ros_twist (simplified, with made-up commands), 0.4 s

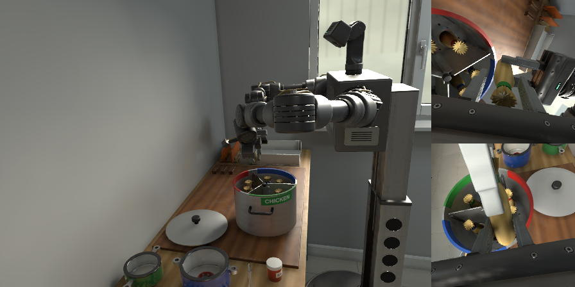R 451 151 257, 0 71 -71, 100 0 0, 33. L 450 186 288, -1 -70 -71, 0 -71 70, 54. Base. Camera 298 1315 709, 24 -92 -31, -97 -23 -9

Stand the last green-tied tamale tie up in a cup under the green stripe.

right_twist: {linear: {x: 0.000, y: 0.000, z: 0.000}, angular: {x: 0.00, y: 0.00, z: 0.00}}
right_gripper: {position: 0.029}
left_twist: {linear: {x: -0.001, y: -0.005, z: -0.006}, angular: {x: 0.00, y: 0.00, z: 0.00}}
left_gripper: {position: 0.024}
cmd_vel: {linear: {x: 0.000, y: 0.000}, angular: {z: 0.000}}
